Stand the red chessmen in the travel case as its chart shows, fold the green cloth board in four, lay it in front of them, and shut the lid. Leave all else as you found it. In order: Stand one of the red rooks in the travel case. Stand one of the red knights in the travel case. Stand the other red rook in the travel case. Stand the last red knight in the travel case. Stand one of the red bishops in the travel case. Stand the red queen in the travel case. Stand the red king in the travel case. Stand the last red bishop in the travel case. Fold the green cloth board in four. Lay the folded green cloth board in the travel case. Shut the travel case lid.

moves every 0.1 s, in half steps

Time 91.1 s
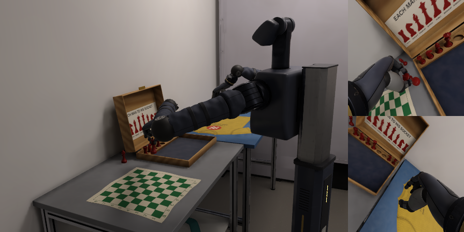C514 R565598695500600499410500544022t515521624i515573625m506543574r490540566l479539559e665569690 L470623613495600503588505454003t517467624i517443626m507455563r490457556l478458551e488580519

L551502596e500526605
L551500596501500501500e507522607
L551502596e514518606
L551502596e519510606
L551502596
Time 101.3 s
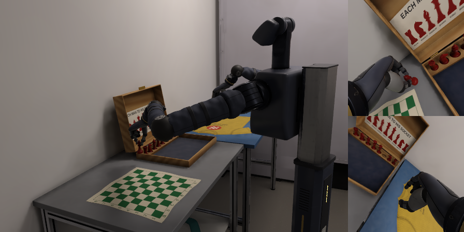C514 R565597695500600499410500544022t515521624i515573625m506543574r490540566l479539559e665569690 L455624610494600503587507451005t515467624i516439625m507455563r490457556l478458551e488579516

L604508515499504499500
L597508545499504499500
L585506566499504499500e496522568
L573504582e498520588
L563500589500504500500e504520595
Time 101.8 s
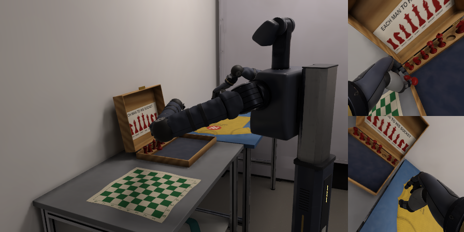C514 R565597695500600499410500544022t515521624i515573625m506543574r490540566l479539559e665569690 L478625626495600503586506449005t515467624i516439625m507455563r490457556l478458551e488584528

L557500594e511518600
L551502596500504500500e517514600
L548500599e523510600
L547500598501504501500e528506598
L547500598e534502595
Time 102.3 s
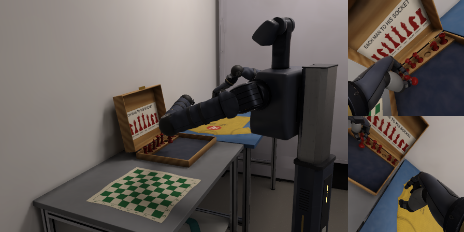C514 R565598695500600499410500544022t515521624i515573625m506543574r490540566l479539559e665569690 L491625652495600503584506445005t515467624i516439625m507455563r490457556l478458551e493587556

L544500597503504500500e538496594
L532502602
L513504601501504501500
L476508588
L444510569503502500500
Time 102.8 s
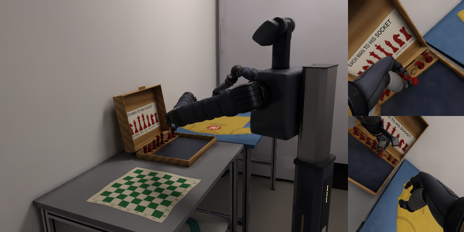C514 R565598695500600499410500544022t515521624i515573625m506543574r490540566l479539559e665569690 L495626677495600503582506443005t515467624i516439625m507455563r490457556l478458551e505585580

L433518549
L442524531
L465528515
L486526505
L496518498
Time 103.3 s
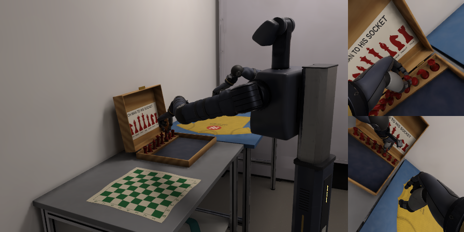C514 R565598695500600499410500544022t515521624i515573625m506543574r490540566l479539559e665569690 L483633685495600505582507443005t515467624i516439625m507455563r490457556l478458551e510584587

hold
hold
hold
L499504501
L499508501
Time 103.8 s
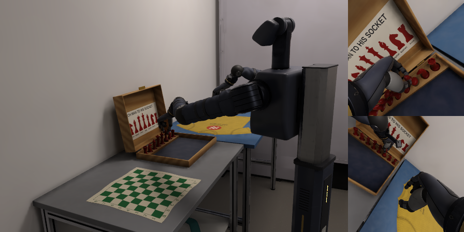C514 R565597695500600499410500544022t515521624i515573625m506543574r490540566l479539559e665569690 L483634685495600505582507443005t515467624i516439625m507455563r490457556l478458551e510585587

L500512500
L500514500
Lt503483494
hold
L500500497
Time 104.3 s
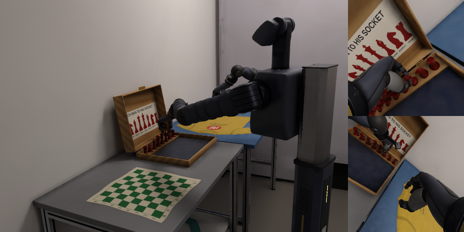C514 R565598695500600499410500544022t515521624i515573625m506543574r490540566l479539559e665569690 L483636685495600505582507443005t516467624i516440625m507455563r490457556l478458551e511586587

hold
hold
L500506500t501485495i502514495
L500512500t501491498i501508498
Lt500497499i500503499
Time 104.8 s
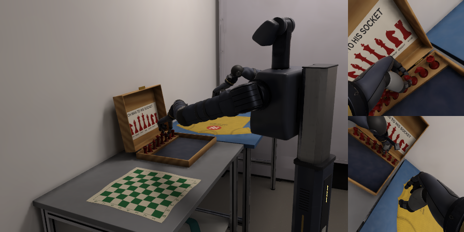C514 R565597695500600499410500544022t515521624i515573625m506543574r490540566l479539559e665569690 L483638684495600505582507443006t516467624i515439625m507455563r490457556l478458551e511586587

Lt500501500i500499500
Lt500502500i500498500
Lt500503500i500497500
Lt500504500i500497500
Lt500509500i500492500m500501505r500502504l500502504
Lm500501504r500501504l500501503
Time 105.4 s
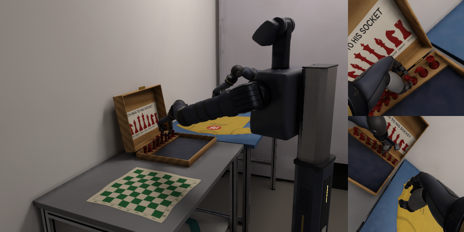C514 R565597695500600499410500544022t515521624i515573625m506543574r490540566l479539559e665569690 L483638684495600505582507443014t516473624i515433625m507455564r490458557l478459552e511586587

Li500494500m500502508r500502507l501502506
Lt499502500m499500506r500500504l500500503
L500496500m499500506r500500503l500500503
L500480500r500500502l500500502
L501458499m500500502r500500502e486476499
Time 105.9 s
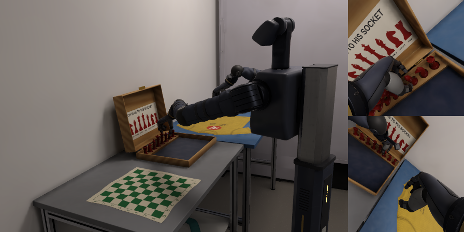C514 R565598695500600499410500544022t515521624i515573625m506543574r490540566l479539559e665569690 L483637684495600505582507443022t515479624i515427625m506457573r490459563l478460557e511586587

L509432495
L523418487r500501501l501500501
L551436468499496499500r500501501
L572462449497494497500l500501501
L564480424496492496500l500501501e469512456
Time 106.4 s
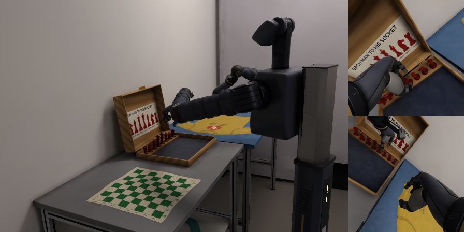C514 R565598695500600499410500544022t515521624i515573625m506543574r490540566l479539559e665569690 L493620678495600505583507445022t515479624i515427625m506457574r490460566l479460559e504582582

L542486406496492496500e461510441
L519490395496492496500
L504492390496492496500
L496494391495492497500
L496494394495492497500
